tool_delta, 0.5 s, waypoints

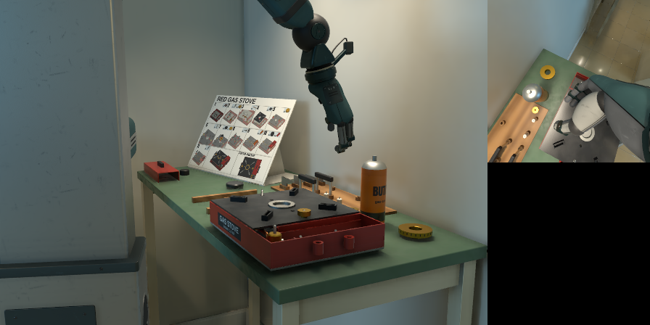R 205 160 1113, 9 75 65, 31 60 -74, 44, tips 15 17 124, 21 76 125, 4 76 125. Base. Camera 383, 0 19 98, 100 1 0

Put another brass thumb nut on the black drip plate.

R535474533498462420499t500500500i500500500m501500500 B500500500
